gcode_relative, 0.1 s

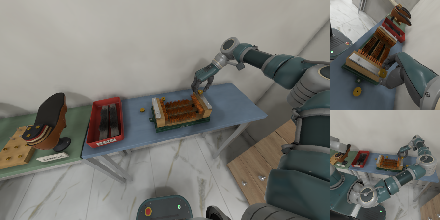R 585 -256 921, -1 0 -100, -12 99 0, 33, tips 15 23 124, 24 70 126, 6 71 125, -10 40 66, -21 39 59. Base. Camera 132 -13 1299, 66 -7 -75, -11 -99 0

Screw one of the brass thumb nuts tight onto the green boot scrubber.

G91 G1 X-0.5 Y0.0 Z0.1 A0.0 B0.0 C2.5 S32.4
